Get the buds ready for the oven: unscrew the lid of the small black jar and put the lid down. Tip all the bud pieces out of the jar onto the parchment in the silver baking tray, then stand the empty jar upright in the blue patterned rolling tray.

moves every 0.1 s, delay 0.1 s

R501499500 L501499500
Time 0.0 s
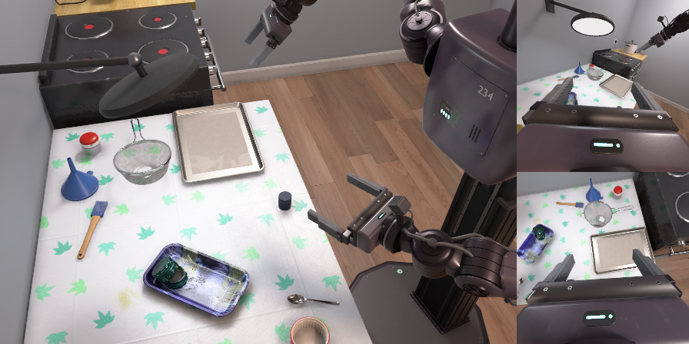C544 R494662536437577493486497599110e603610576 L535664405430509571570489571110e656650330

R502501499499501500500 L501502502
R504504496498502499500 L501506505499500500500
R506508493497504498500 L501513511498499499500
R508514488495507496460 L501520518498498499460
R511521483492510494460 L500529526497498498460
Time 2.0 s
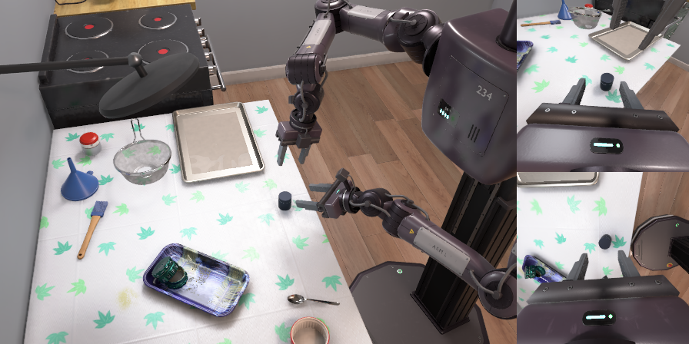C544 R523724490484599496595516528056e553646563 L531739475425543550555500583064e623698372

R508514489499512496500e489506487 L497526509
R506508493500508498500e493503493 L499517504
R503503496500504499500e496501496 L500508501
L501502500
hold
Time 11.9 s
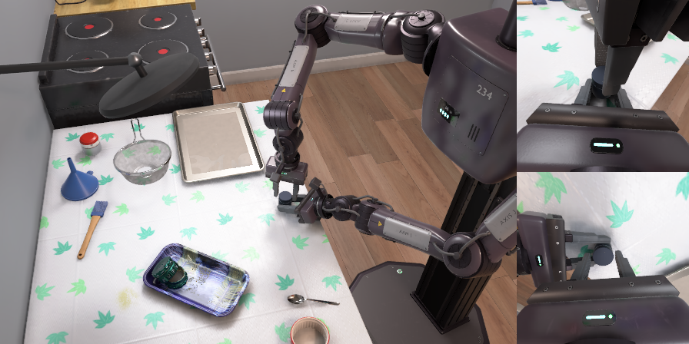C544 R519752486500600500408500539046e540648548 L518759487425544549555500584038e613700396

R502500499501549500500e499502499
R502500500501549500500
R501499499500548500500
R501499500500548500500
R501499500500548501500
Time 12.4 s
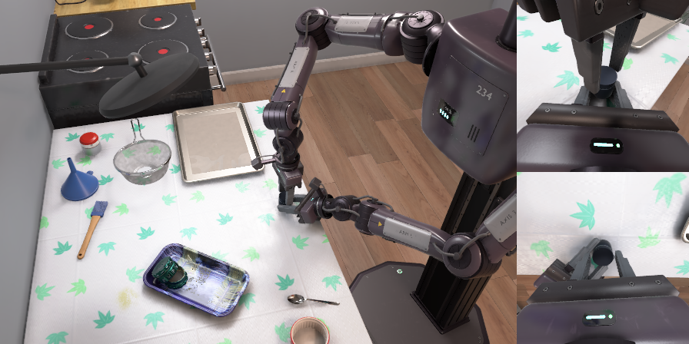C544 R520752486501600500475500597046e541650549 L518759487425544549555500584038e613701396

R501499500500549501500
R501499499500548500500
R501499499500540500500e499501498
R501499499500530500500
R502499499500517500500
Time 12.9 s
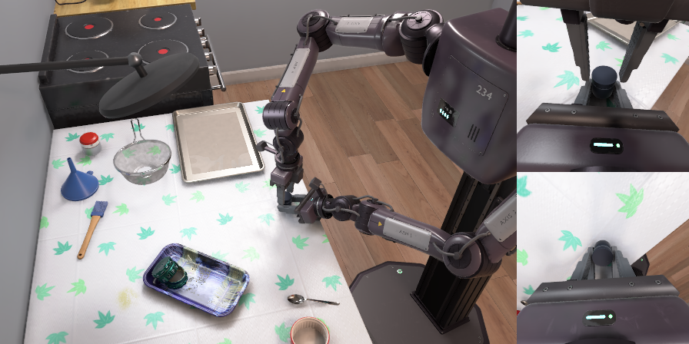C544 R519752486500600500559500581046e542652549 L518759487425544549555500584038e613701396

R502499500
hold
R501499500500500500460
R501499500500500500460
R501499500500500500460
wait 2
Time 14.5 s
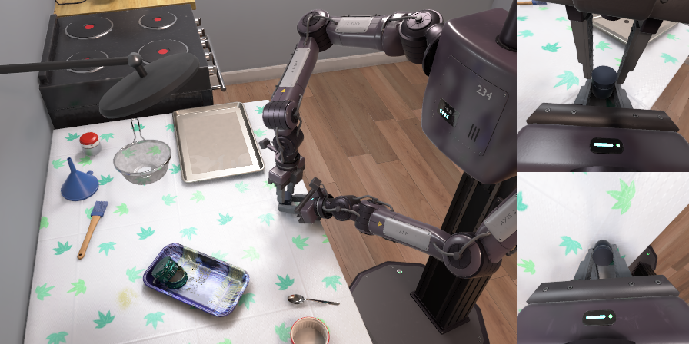C544 R520752486500600500563500578038e542652549 L518759487425544549555500584038e613701396

R501499500501482500500
R501499500500467500500
R502499500500454500500
R502499500500448500500
R501499499500446500500
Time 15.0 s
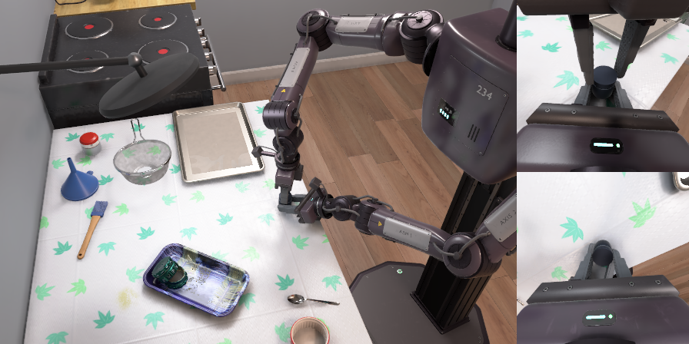C544 R520752486500600500511500599038e541651549 L518759487425544549555500584038e613701396

R501499500500446500500e496494497
R501499500500446500500
R502499500500446500500
R502499500500446500500
R502499500500446500500
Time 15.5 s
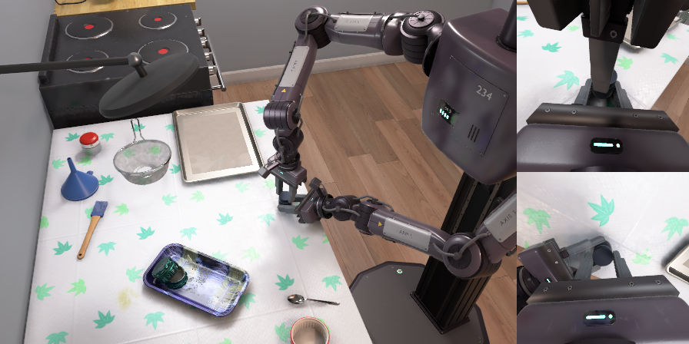C544 R520752486500600500421500561038e540649548 L518759487425544549555500584038e613701396

R502499500500446500500
R502499499500446500500e496494496
R501499499500448500500
R501499499500455500500
R501499500500465500500
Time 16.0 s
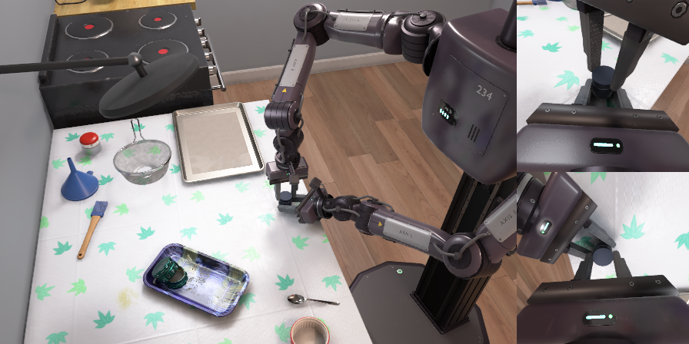C544 R520752486500600500405500467038e539646548 L518759487425544549555500584038e613701396

R502497500500475500500
R502495500500484500500
R502495500500492500500
hold
hold
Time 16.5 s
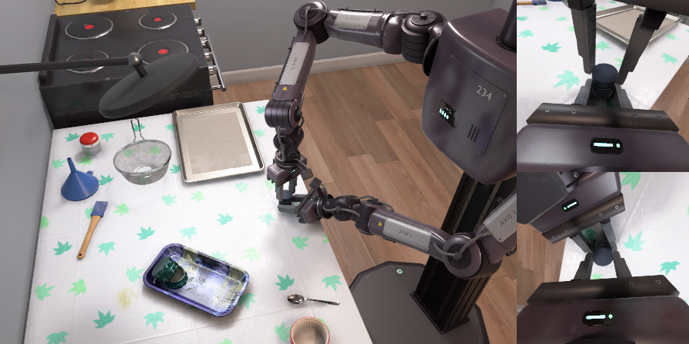C544 R520751486500600500422500437038e539645548 L518759487425544549555500584038e613701396

R501499499
R501498499
R500494500500502500500
R498490501500506500500
R491491503500517500500
R485494505500528500500
R483497506501535500500
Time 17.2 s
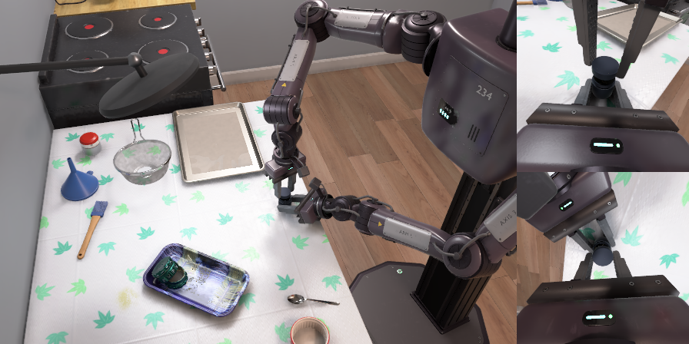C544 R518748486500600499415500448038e539644549 L518759487425544549555500584038e613701396

R483499505501538500500 L501499500500500500518
R483500505500539500500
R484501505500539501500e498501497
R484502505500539501500
R484504504500538501500
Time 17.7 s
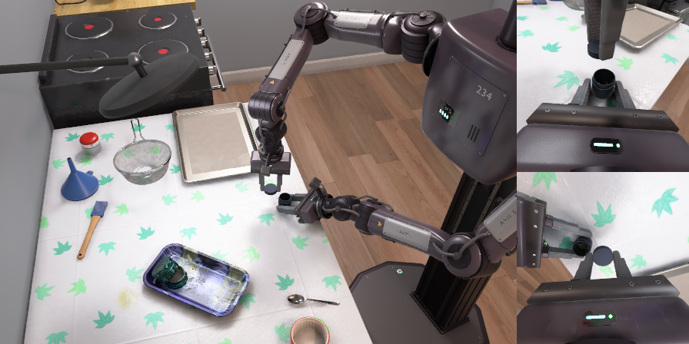C544 R508748490500600500401500516038e539645548 L518759487425545549555500584052e613701396

R486513505500534500500
R489521504500527500500
R494523502500516501500
R499520500
R502514500
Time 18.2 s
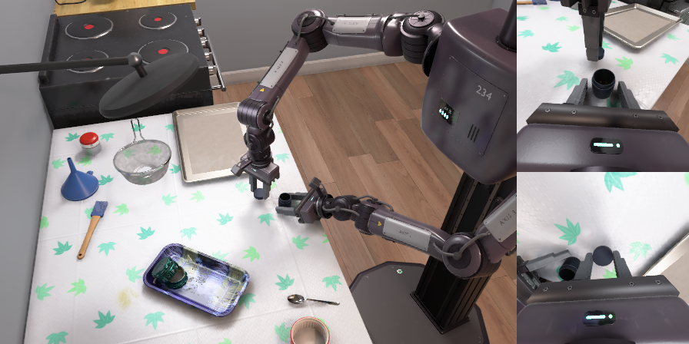C544 R500756492500600500424500565038e538650544 L518760487425545549555500584056e613701396

R502508500500500500519
hold
R501500499
hold
hold
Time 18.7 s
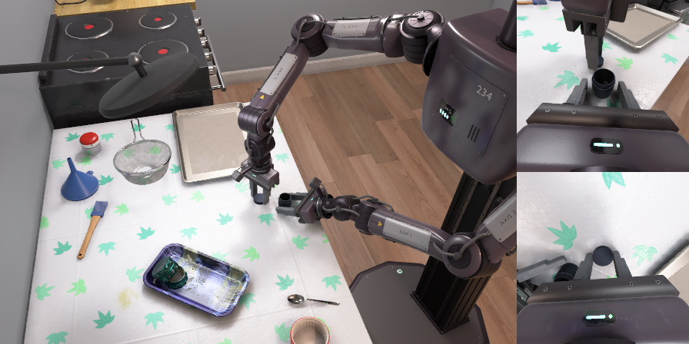C544 R501761492500600500425500566039e537652543 L518759487425545549555500584056e613701396

hold
hold
hold
R501493500500500501500 L506495496
R501486500500501502500 L511489491
R503475499500504505500 L519481483499499499500
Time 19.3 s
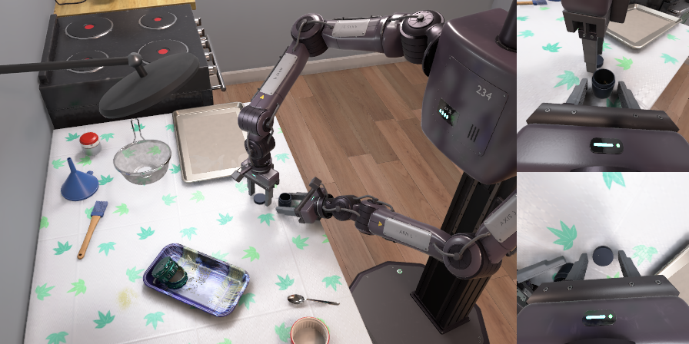C544 R501760492500600500425500566057e537651544 L518759486425545549555500584056e613701395

R506467498500508510500 L525474474498498498500
R513467496498515520500 L525469462497496496500
R518473495496520527500 L520470457496495494500
R515484497497514519500 L511480471497497495500
Re508508507 L503493490
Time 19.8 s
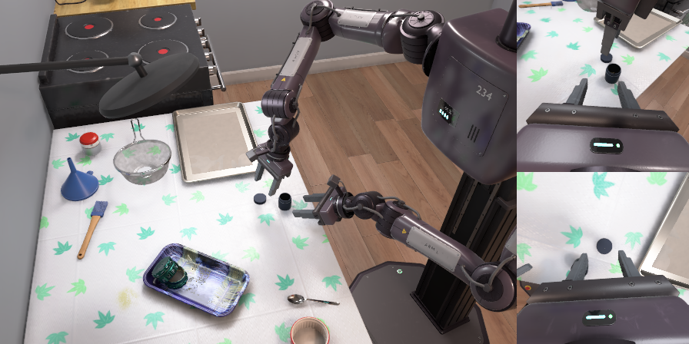C544 R506744490468595500446482582057e546646556 L530744469426552542550501587056e622698373

Re506512504
Re506512503
R501498499e505511502
R503498499500500500500e506512502 L503499499
Re507513503 L503499499
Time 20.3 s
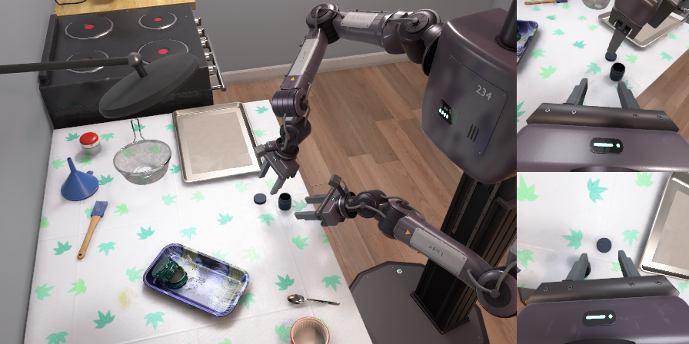C544 R506744491467594501447481583057e549651558 L530744468426553542550501587056e622698373

Re507514501
Re506512501
Re507513500
Re508515500 L501499499500500500524
R505500498498503505500 L503496491499499498500
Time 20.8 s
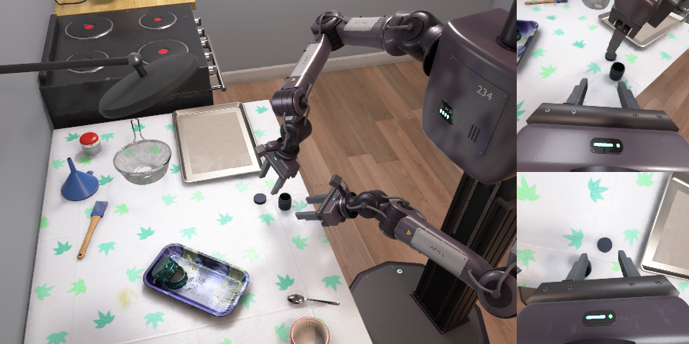C544 R506744490467594500447481583057e554659559 L530744468426553542550500587056e622698372

R510500496496508512500 L506492479498497496500
R513498496495511516500e514497512 L507488472497496495500
R515498496494511517500 L508488471497495494500
R513499496494509515500 L507490476497496494500
R509499498496507511500 L506493482498497496500
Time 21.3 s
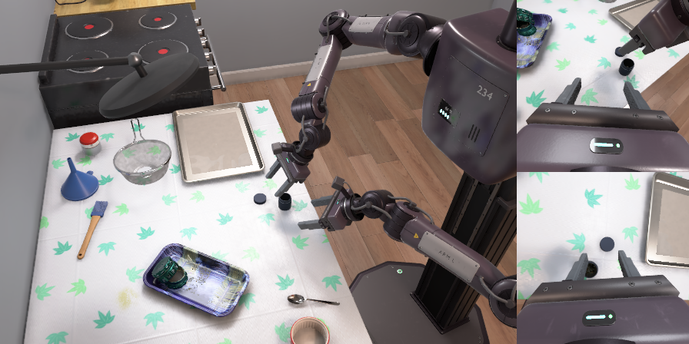C544 R511744489448585500464478591057e560658564 L533740457429560536545500589080e626696366

R507500498496505508500 L505495486498498497500e507499495
R507500497496504507500 L505496488499498497500
R506500497496504508500 L506496488499498497500
R506499497495504508500 L506496487499498497500
R506499498496504508500 L505495487498498497500
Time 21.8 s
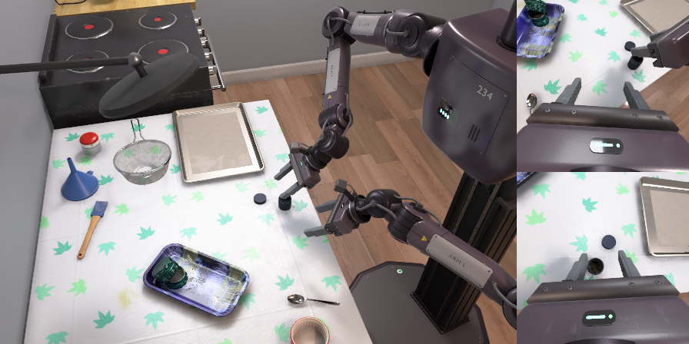C544 R516745487434575500478481596057e560659564 L536737449432567530540500591080e630694361

R506499499496504508500 L505495487498498497500
R506500499496505508500 L505495487499498497500
R506499500497505508500e498527482 L506496488499498497500
R506499499497504507500e502525485 L506496489499498498500
R506500499497503507500e504521488 L506497490499498498500
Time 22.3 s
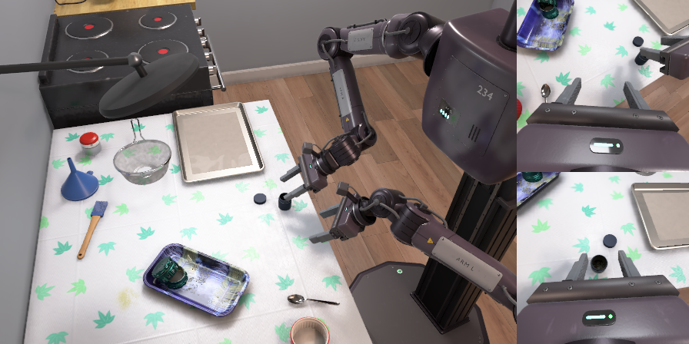C544 R518745487425567500486485598057e558668557 L538735442434571526537500593080e632693359

R506501494496502506500e517524494 L505497491499499497500
R506500495496502506500e536528502 L505496491499499497500
R505500502497503506500e542525506 L506497491499498498500
R505499504497503506500e533518502 L506497491499498498500
R506499501497503506500e523514497 L505496490499499498500
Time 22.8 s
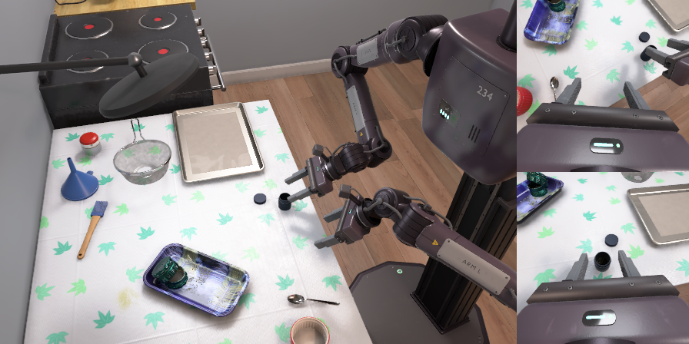C544 R521746486418557500493491599057e574683556 L541733437437575522534500594080e636694358

R506500498497503506500e520513495 L504497490499499497500
R505501498497502506500e522512496 L504497490499498497500
R507501499496502507500e524512496 L506496489499498497500
R509501499495503508500e525512495 L508495487499498497500
R507500499496502506500e518509495 L506496490499498498500
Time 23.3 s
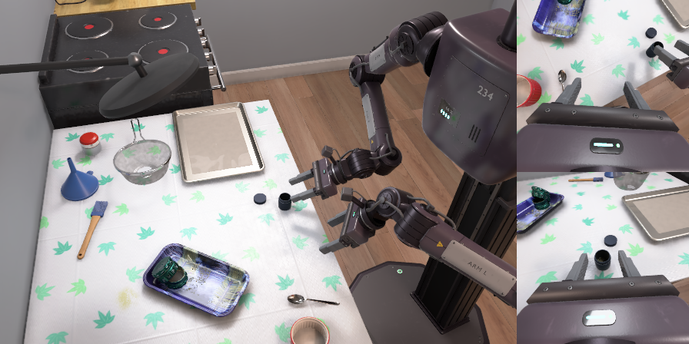C544 R524746486413548500498496600057e583688554 L542731432440578520532500595080e638694359

L503499495
hold
hold
hold
hold
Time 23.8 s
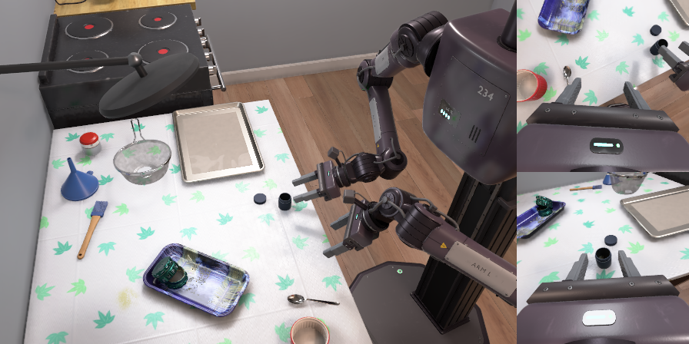C544 R525746486410544500500500600057e588690553 L544731429442579518530501595080e639695360

hold
L502500501
hold
hold
R499502500 L501499500
R498505500500501500500e506503497
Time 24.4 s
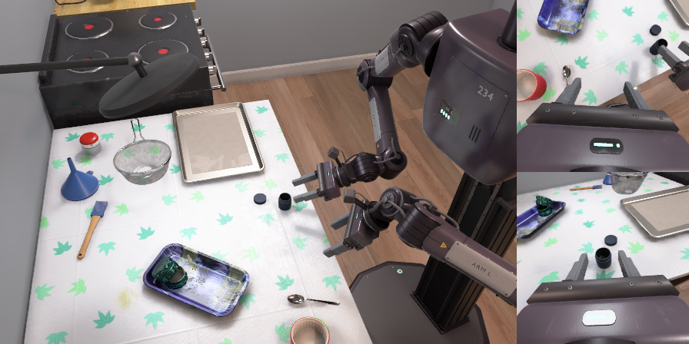C544 R525746486410544500500500600057e588690553 L544731429441579518530501595080e639695360

R495511500e510505496
R492517500e511506495
R490519500e509506494
R490519500e505505493
R491514500
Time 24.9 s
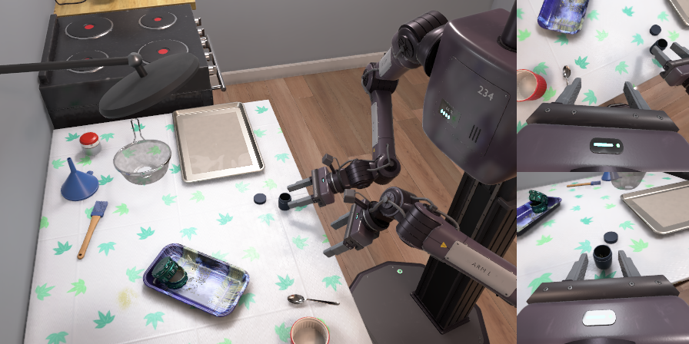C544 R521754486410544501501500600057e592692551 L544731429441579518530501595080e639695360

R494509500
R496506500
R497504500
hold
hold
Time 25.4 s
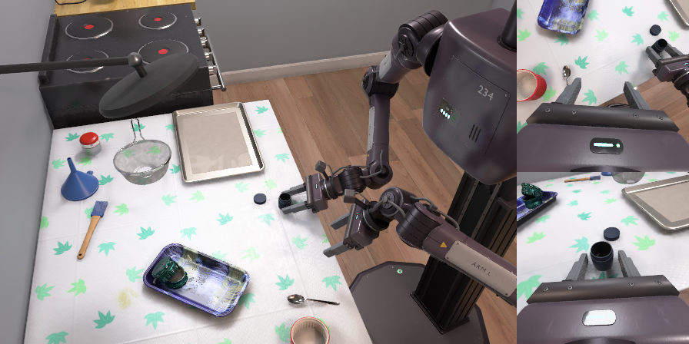C544 R518759486410544501501500600057e592694549 L544731429441579518530501595080e639695359

R501499500500500500460
R501499500500500500460
R501499500500500500460
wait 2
R501500500500500501460
R501500500500500501490
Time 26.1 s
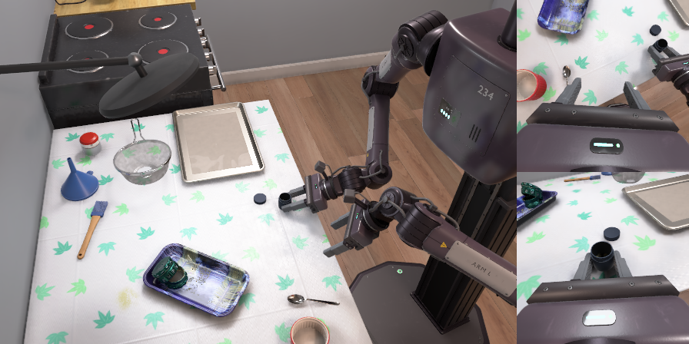C544 R517759486410544501501500600038e592694549 L544731429441579518530501595080e639695359

R501500500500500500490
R501500500500500500490
hold
hold
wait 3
R499495501
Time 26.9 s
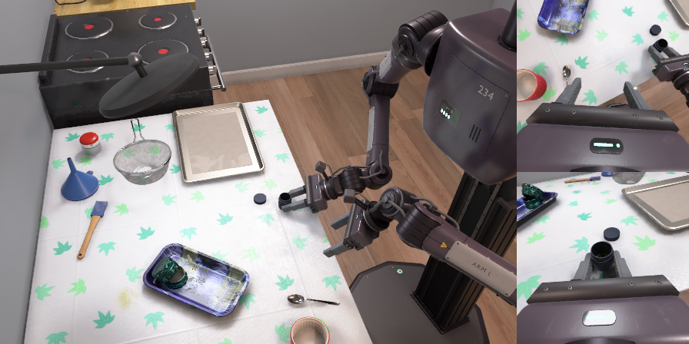C544 R517759486410543501501500600038e592694549 L544731429441579518530501595080e639695359

R496488504499501500500
R489479512497503500500
R483473520495505500500
R474474529492508501500
R467478537489510502500
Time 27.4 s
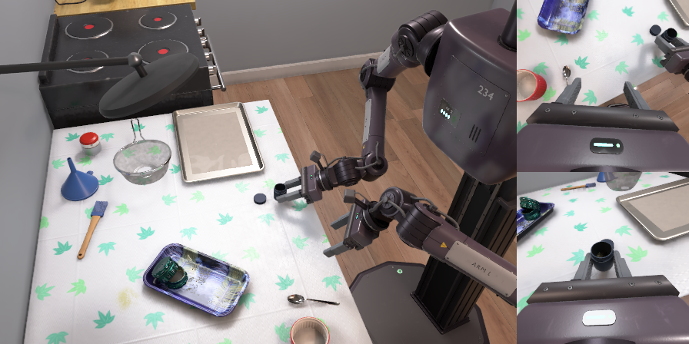C544 R511750492410544503507506600038e588687556 L544731429441579518530501595080e639695359

R462484541486512502500
R461490542484512502500
R461495542484513502500
R462497542483513503500
R462499543481514503500
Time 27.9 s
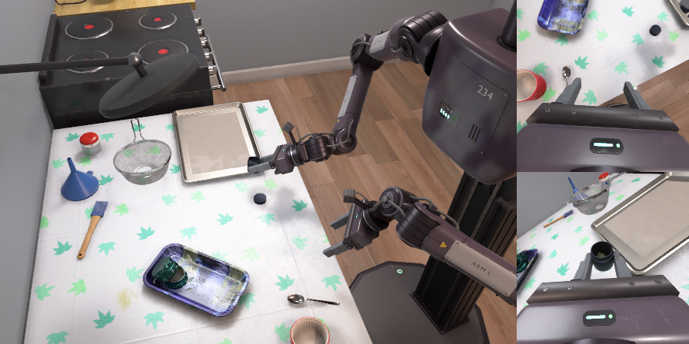C544 R489745515410543512528533590038e582675565 L544731429442579518530501595080e639695359

R462500543480514504500
R462501542478515505500
R462502541476516506500
R464503539474517506500
R468504536473517507500
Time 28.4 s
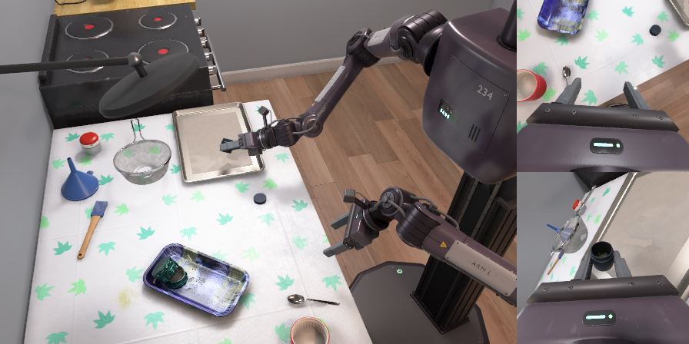C544 R470746536411542519544564563038e581675565 L544731429441579518530501595080e639694359

R473505530472517508500
R478505525472516508500
R484503519472516509500
R488502513471515509500
R494501507471514509500
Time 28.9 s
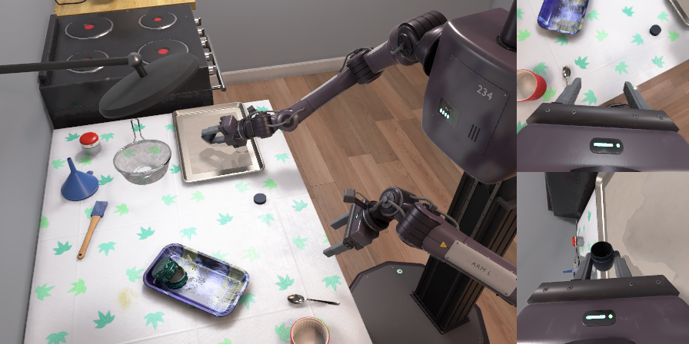C544 R455749553412541525544590506038e581685556 L544731429442579518530501595080e639694359

R498500503471514509500
R500500501471514509500
R501498500471514509500
R501498499471513509500
R501497499471513509500
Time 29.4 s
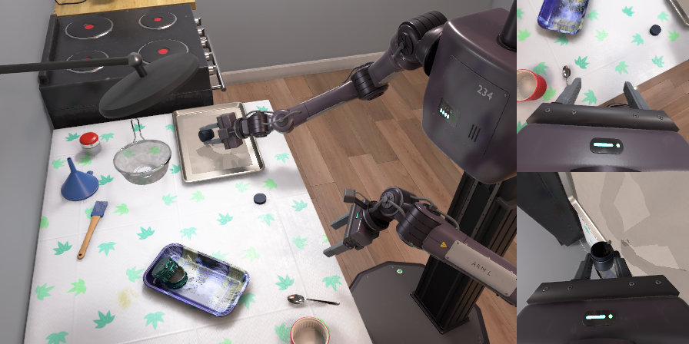C544 R453750555413541526520579442038e585695545 L544731429442579518530501595080e639694359

R501497500471514509500
R501495500472513510500
R501489499473512512500
R502482499475511515500
R501475500482508518500
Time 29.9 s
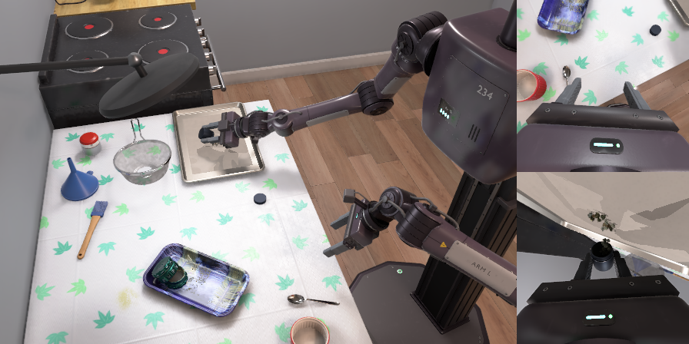C544 R452748555411539526492542410038e588700537 L544731429442579518530501595080e639694359

R501473500488505518500
R501477500494503515500
R502483500498502510500
R501490500
R501496499500500502500
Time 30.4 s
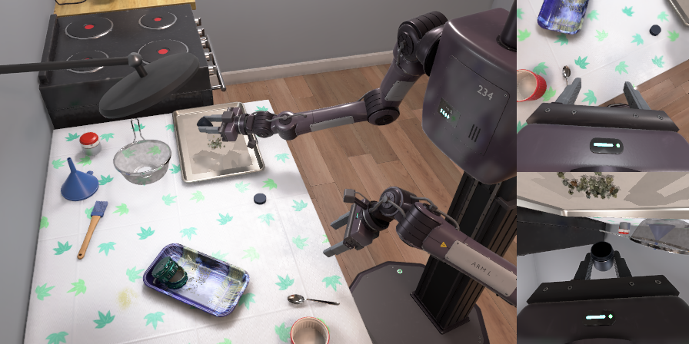C544 R453737555406519528475518405038e591703531 L544731429442579518530501595080e639694359

hold
hold
hold
R502498498504499498500
R502497496509497496500
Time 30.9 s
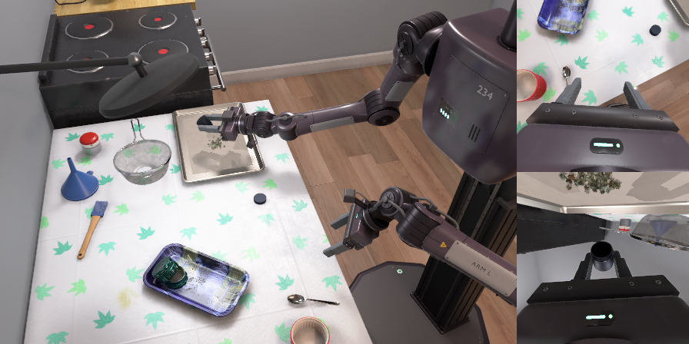C544 R452736555405517528475517405038e591703531 L544731429441579518530501595080e639694359

R503496492516494494500
R503495487523492492500
R504494482531489490500
R505493478537485488500
R507494474539483488500
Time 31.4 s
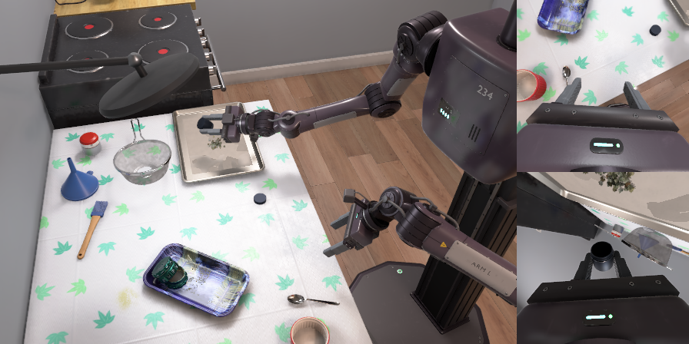C544 R453734549405521523491553415038e593700539 L544731429441579518530501595080e639694359

R507495471539482490500
R507496468539480491500
R508497466539478492500
R509498464538477494500
R509499461537476496500
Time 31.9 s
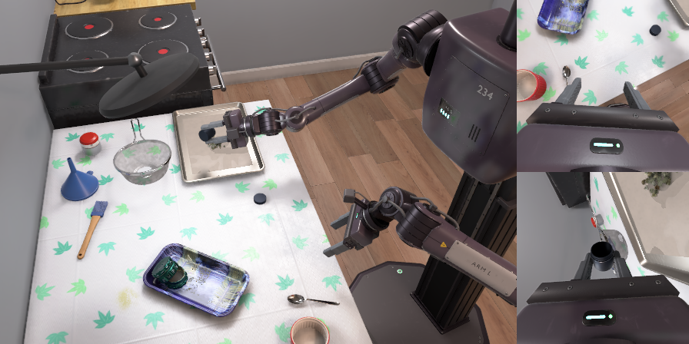C544 R457733531404529504528595485038e590686557 L544731429442579518530501595080e639694359

R509499457537474498500
R510500454536473500500
R511501451535471502500
R512503448533470504500
R513505446532469506500
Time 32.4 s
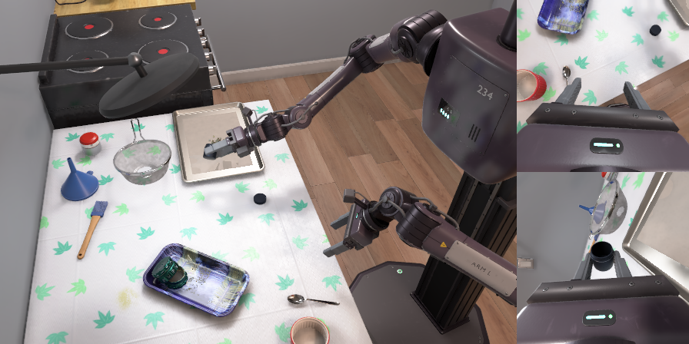C544 R462733509408535480519581555038e582677564 L544731429441579518530501595080e639694359

R514506442531468508500
R515507438529467510500
R515508437526467512500
R515509435524466513500
R515510437521467514500
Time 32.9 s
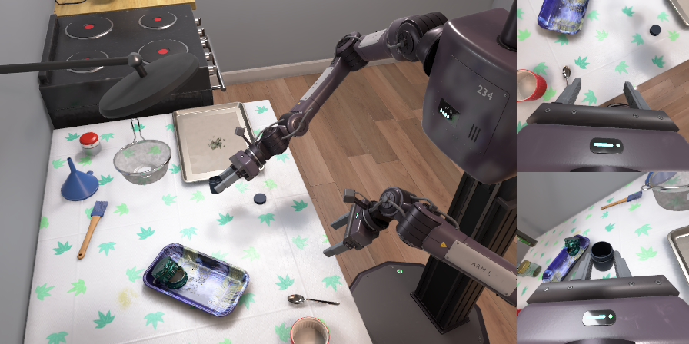C544 R469738477423541450464537586038e570675560 L544731429441579518530501595080e639694359

R513509445516472513500
R511507455512478510500
R509504468508485507500
R506502481504491504500
R503501491501496502500
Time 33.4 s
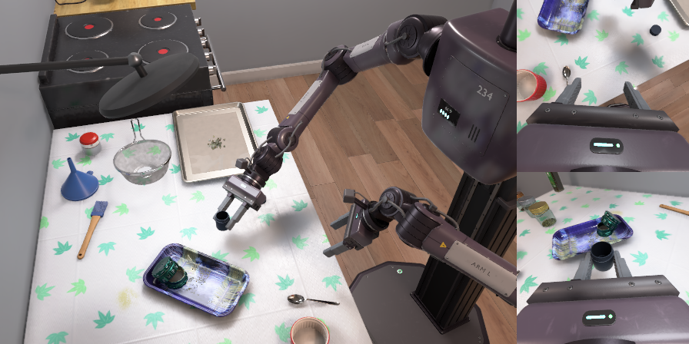C544 R475743450443544430423502564038e561680550 L544731429442579518530501595080e639694359

hold
hold
R501498501500500500500
R501498499
R501499494501499500500
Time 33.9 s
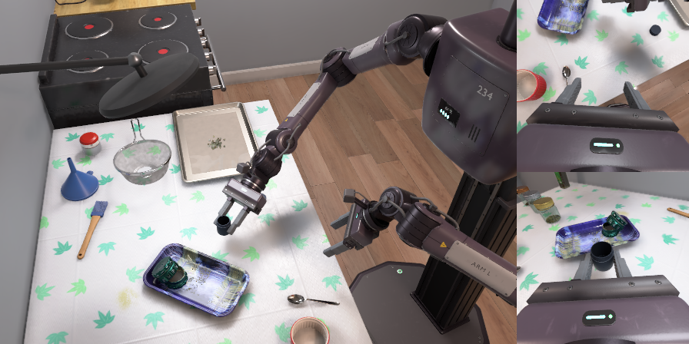C544 R475743448445544429421500561038e560680549 L544731429441579518530501595080e639694359

R501499487
R499499476501499500500
R499500465501498499500
R498500457501498499500
R498502453501498500500
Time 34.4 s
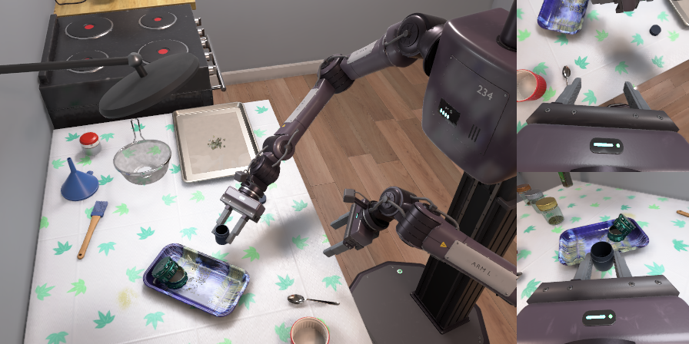C544 R475744438447545428419500559038e557683542 L544731429442579518530501595080e639694359

R499504452501497500500
R499508454501497499500
R499518466
R501526480
R501525493
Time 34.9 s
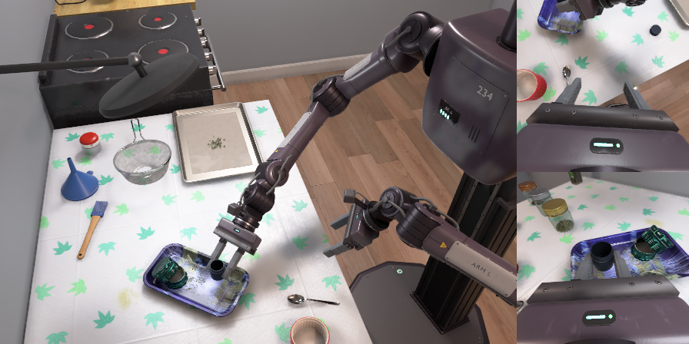C544 R473751413451547427417500555038e552690519 L544731429441579518530501595080e639694359

R501518499500500500500
R501511501
R501506501
R501502501
hold
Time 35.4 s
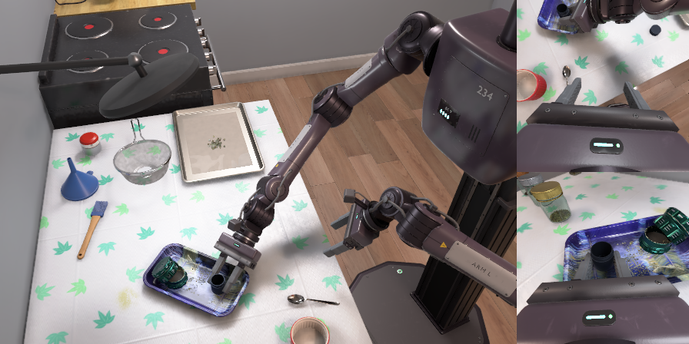C544 R473759412451547426417500555038e552691515 L544731429441579518530501595080e639694359

R501500500
hold
hold
hold
hold
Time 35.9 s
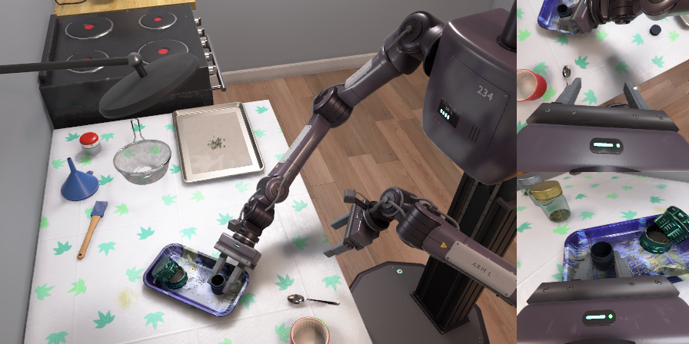C544 R473759412451547426417500555038e552691514 L544731429441579518530501595080e639694359

R501500500500500500513
hold
hold
hold
R501499500
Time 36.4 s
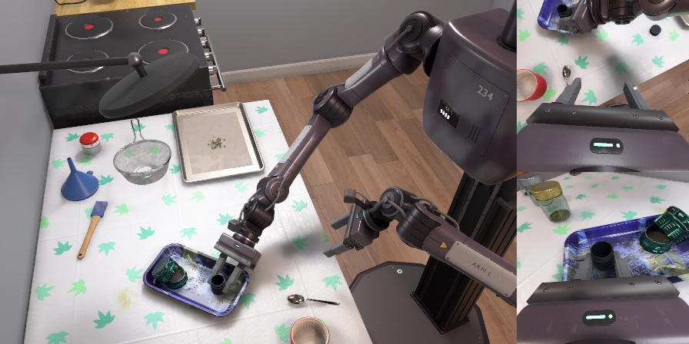C544 R473759412451547426417500555043e552691514 L544731429441579518530501595080e639694359

hold
R501497501
R502493501501500500500
R502488502
R502478503502500499500
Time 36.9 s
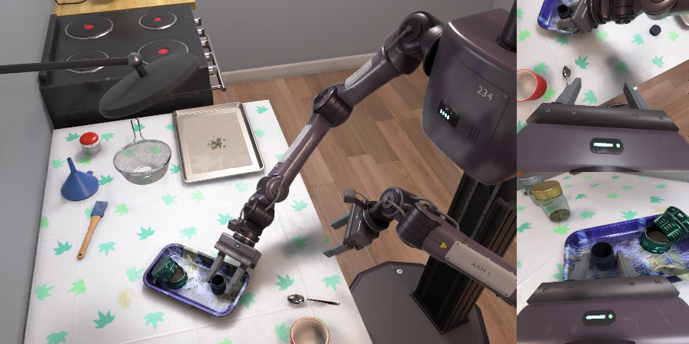C544 R473758412451548427417500555051e552691515 L544731429441579518530501595080e639694359

R503469504504500497500e495492516
R504460505506500496500e492489517
R505457506507499496529
R504460505507499496500
R504468505506500496500
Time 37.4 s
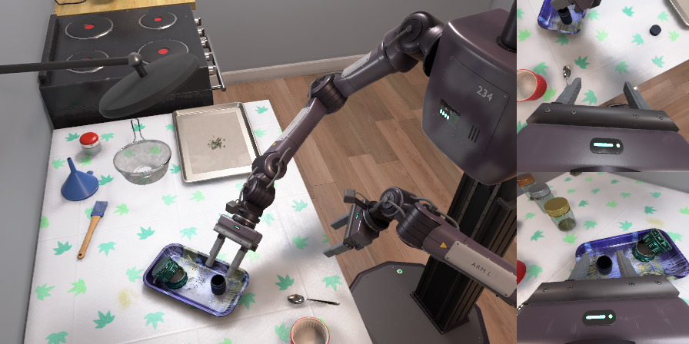C544 R475738415455557432416499555051e547684526 L544731429441579518530501595080e639695359

R503477504504500497500
R503486502503500498500
R502494501
R501497500
hold
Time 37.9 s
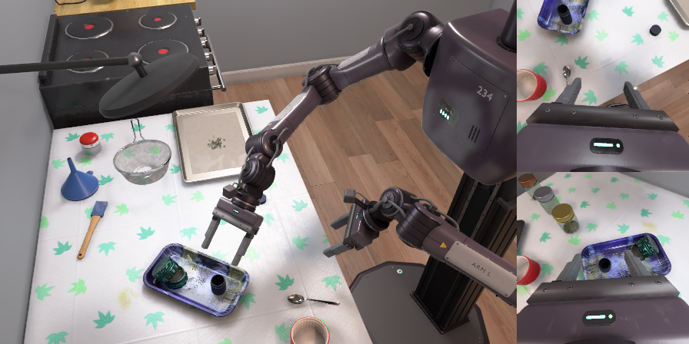C544 R476730416457563436417499555080e545681527 L544731429441579518530501595080e639695359

hold
hold
hold
hold
hold
